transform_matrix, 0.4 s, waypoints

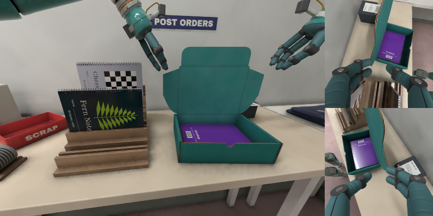R 604 -331 1044, 17 50 -85, 97 -23 6, 30, tips 0 -24 145, 12 23 146, -12 23 146. L 601 23 1041, 14 -50 -86, -96 -28 1, 29, tips 0 24 145, 12 -22 146, -12 -22 146. Base. Camera 200 4 1053, 93 4 -36, 4 -100 0
right matrix: 0.164 0.972 0.168 0.604 0.836 -0.228 0.499 -0.331 0.524 0.059 -0.850 1.044; gripper: 0.030; thumb: 0.000 -0.024 0.145; index: 0.012 0.023 0.146; middle: -0.012 0.023 0.146
left matrix: 0.239 -0.961 0.136 0.601 -0.823 -0.275 -0.497 0.023 0.515 0.007 -0.857 1.041; gripper: 0.029; thumb: 0.000 0.024 0.145; index: 0.012 -0.022 0.146; middle: -0.012 -0.022 0.146
base: 0.000 0.000 0.000

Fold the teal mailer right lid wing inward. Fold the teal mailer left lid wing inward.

right matrix: 0.201 0.971 0.130 0.632 0.834 -0.239 0.497 -0.321 0.514 0.009 -0.858 1.027; gripper: 0.029
left matrix: 0.255 -0.956 0.146 0.623 -0.822 -0.294 -0.488 0.028 0.509 0.005 -0.861 1.025; gripper: 0.030; thumb: 0.000 0.023 0.145; index: 0.012 -0.023 0.146
